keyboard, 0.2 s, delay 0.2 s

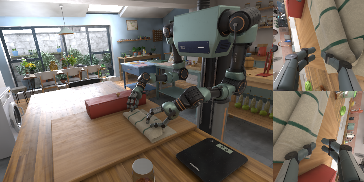R -56 382 841, -39 56 -73, -26 -83 -50, 14, tips 0 -15 145, 12 16 146, -12 15 147. L 46 383 656, -83 56 7, 56 83 -5, 13, tips 0 15 145, 12 -16 147, -12 -16 147. Base. Camera 463, -2 31 95, 100 6 0

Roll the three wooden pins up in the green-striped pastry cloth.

R> d12 r4 w7 q1 z2 L> d12 r4 w7 e1 z3 thumb 0 2 0
